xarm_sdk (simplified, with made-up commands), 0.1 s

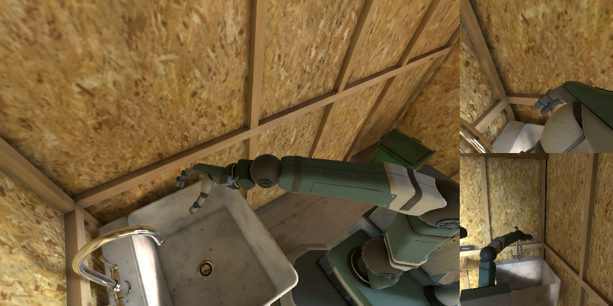R 536 -377 1199, 80 2 -61, 3 -100 0, 80, tips 15 -1 124, 21 94 125, 4 94 126. Camera 565 -47 1704, -30 -59 -74, -87 49 -3
arm.set_servo_cartesian([536.2, -377.4, 1199.1, -179.6, -52.7, 1.2])
arm.set_gripper_position(709)
arm.move_thumb(15.1, -0.8, 124.3)
arm.move_index(21.3, 94.2, 125.0)
arm.move_middle(3.6, 94.4, 125.6)

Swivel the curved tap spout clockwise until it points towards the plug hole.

finish()
